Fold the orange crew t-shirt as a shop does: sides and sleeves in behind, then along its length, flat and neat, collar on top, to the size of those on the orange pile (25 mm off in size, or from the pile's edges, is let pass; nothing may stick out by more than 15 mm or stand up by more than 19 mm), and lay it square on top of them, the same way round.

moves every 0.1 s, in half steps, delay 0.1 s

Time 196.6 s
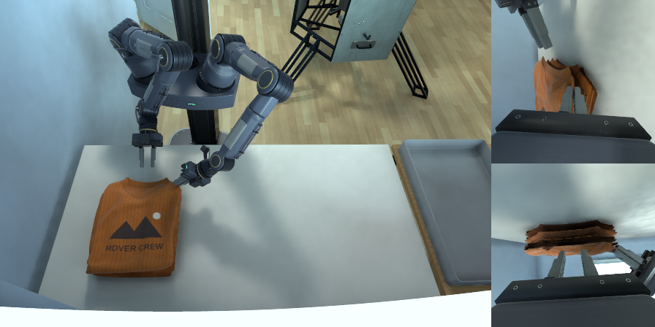C557 R411762412503543410600500503030e447668461 L441763394423564497564577502003e528670432

L497502503
L496496501
L493494502
L493492502
hold
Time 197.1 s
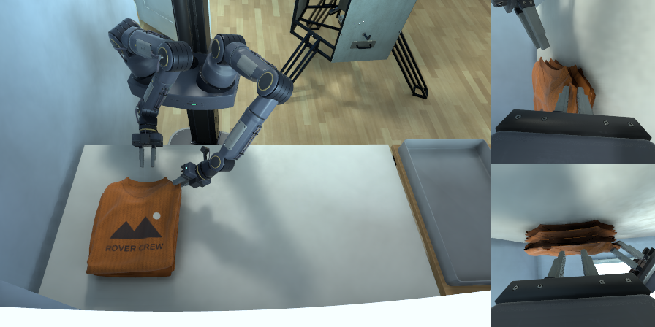C557 R411762412503543410600500503030e447668461 L441764394423564497564577502015e527671432

L503496503
L510496501500500500505
L514498503
L517500502500500500507
L517502502
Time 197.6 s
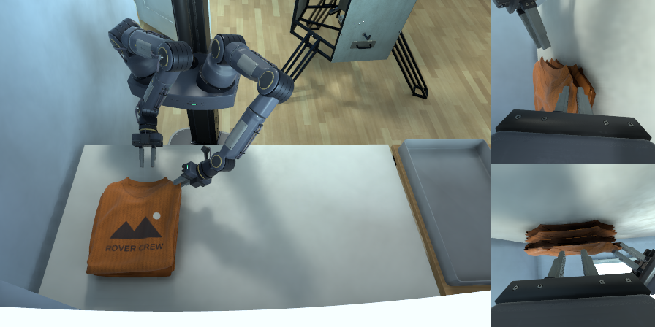C557 R411762412503543410600500503030e447668461 L442764394423564497564577502015e528670432

L517500502500500500509
L520498502
L520492502
L517482502
L511470503499500499504
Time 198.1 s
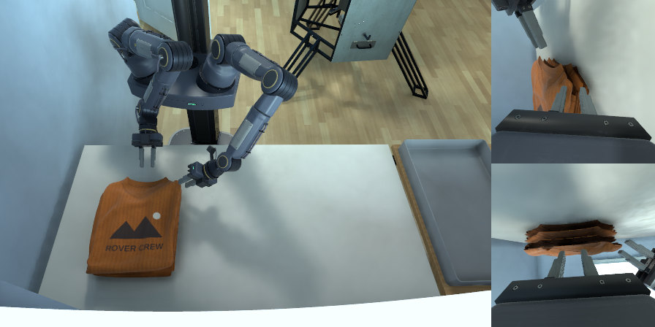C557 R411762411503543410600500503030e447668461 L447763394423564498564577502024e531670434

L506462503
L501460501500500500500
L499472501
hold
hold
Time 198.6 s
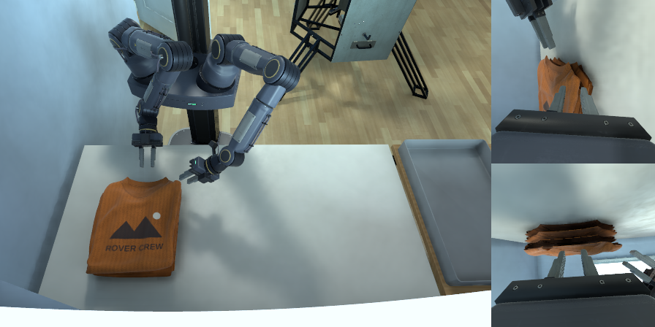C557 R411761412503543410600500503030e447668461 L449756394423564497564577502028e532663437

hold
R492494500506500503500 L497496509496496496500
R483490500511500505500 L496494516493492490500
R477486500513500507500 L493492521491490489500
R475486501514502508500 L492492523490488487500
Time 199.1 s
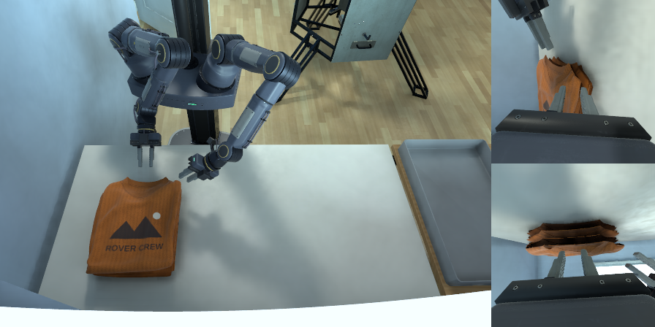C557 R409760411502548412600503504030e446665461 L449755396426567493567574502028e532660438

R474484498517502508500 L491492524488488486500
R473482496517500508500 L489492523486488483500
R469484495520502508500 L488494524486486483500
R469484495521502507500 L486496526484486482500
R470484494521502507500e462448508 L486496526483486481500
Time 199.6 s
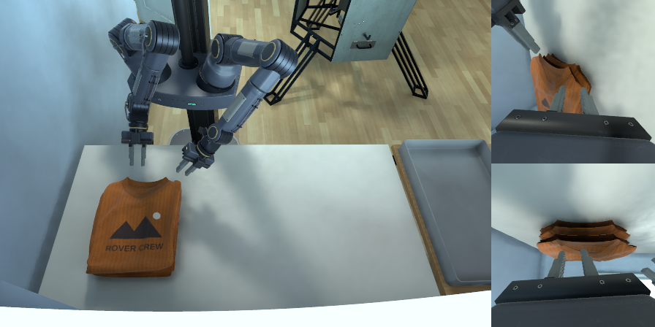C557 R402757410497561421599510503030e439652463 L446753402437574476576565503028e529652441

R467484494521502507500e459450508 L484496526481486479500
R467486491523504505500e451450505 L483498523481486479500
R466490492524504504500e439452503 L481498520480486481500
R467492491526504502500e434458500 L481502517478486479500
R469494492526504502503 L479504519477488478500
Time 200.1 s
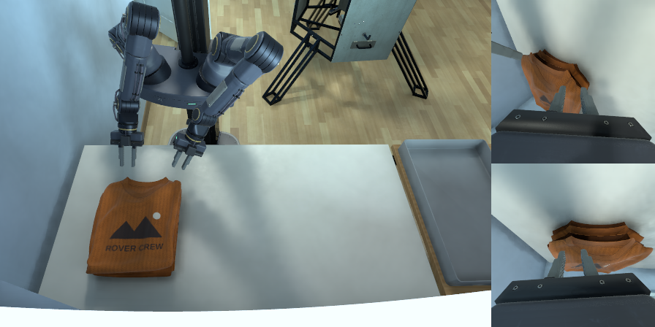C557 R394754407492576435599514503030e427639464 L442753407455578457586551503028e517645439

R471498489525504499500 L478506517475488476500
R471502489525502499500 L473510516475488476500
R471502486525502497500 L473514513475490476500e402528472
R474502486525504497500 L473516513477492478500e402536475
R476500485525504494500 L472516512476492479500e396540481
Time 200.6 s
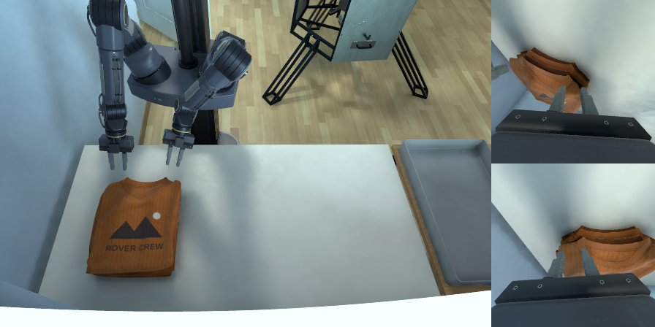C557 R387754404491589455599512504033e405631462 L436756411476574437595533503028e494647433

R478502485524502492500 L469514509476492479500e394540489
R477502483522502491500 L468514511477494481500
R480502483524502490500 L468514511478496482500
R483502483522502488500 L470512508480496483500
R486502483521500487503 L470510508483498483500
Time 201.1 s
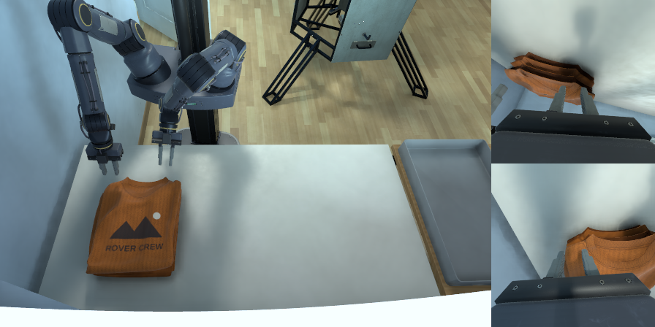C557 R381755399496597475600504503033e378633459 L428760413492562422599516503028e468658430

R488502483521498487500 L469508506484498485500
R488502483520500485500 L469508506484498488500
R491504483518500487500 L469508503486498489500
R493504485517498488500 L472508503487500490500
R494504486514498488500 L475506503489500492500
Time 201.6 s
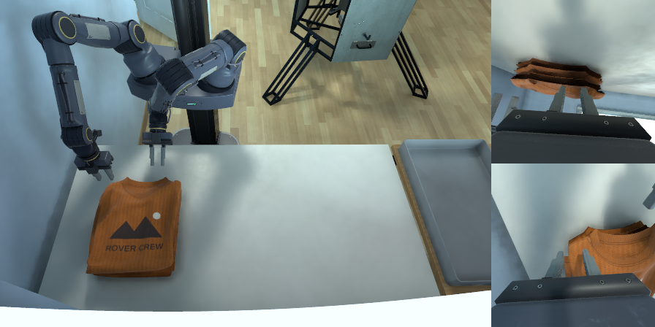C557 R377756394508599493600492503036e365642456 L419763414501552414600504503028e450666434

R494502489513500490500 L477504503491500492500
L487502502
hold
R504498501500498500500
hold
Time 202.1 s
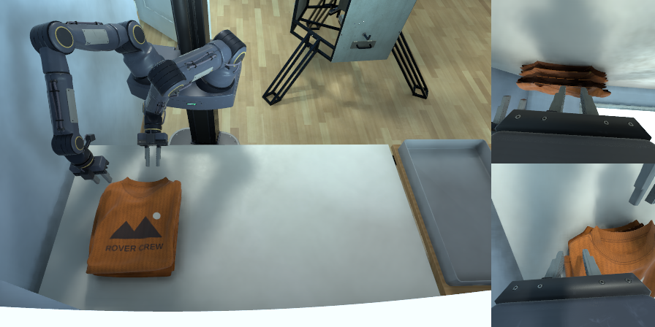C557 R376756392514599500599486503036e361648453 L416764414503547412600500503028e443670437

R501498501500500500500
hold
R501498501
hold
R504498501
hold
R504498501
hold
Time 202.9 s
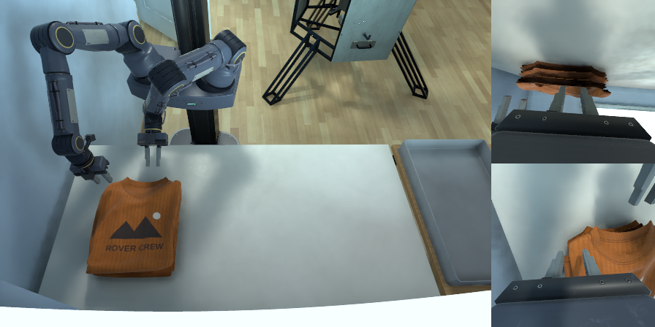C557 R376756392514599501599486503036e361648453 L416764414503547412600500503028e443670437

hold
R501510496500500492500
R503522491501500484500
R501528493501500482500
R503526497500500480500
R503526503500500483500 L503498503
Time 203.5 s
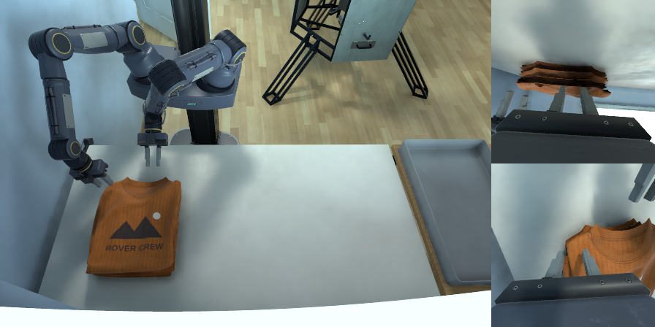C557 R377760390523597501597477503036e357654451 L416764414503547412600500503028e443670437

R506524503500500486500
R507520501500500489500
R504516501498500493497
R506512503500500497497
R506506503
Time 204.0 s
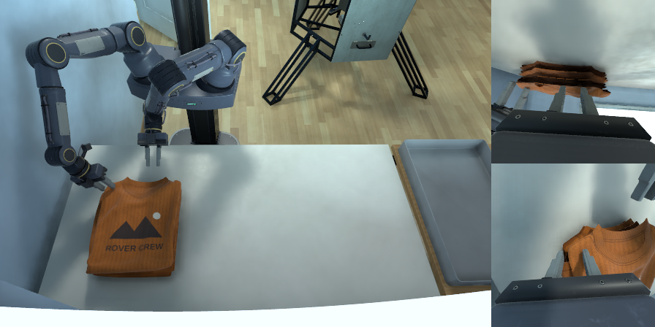C557 R377766390534594501594466503036e351661450 L416764414503547412600500503028e443670437

hold
R501498501500500500488
R500498503
R499498501499500501495
R497496503
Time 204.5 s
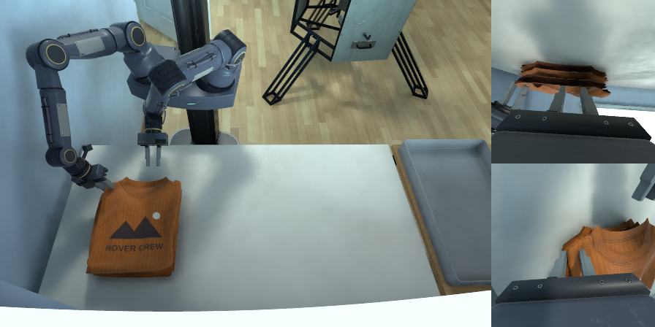C557 R378767390535594501594465503024e351662450 L416764414503547412600500503028e443670437

R499496501500500500494
R499496501
hold
R501496501
R501496501499500501493
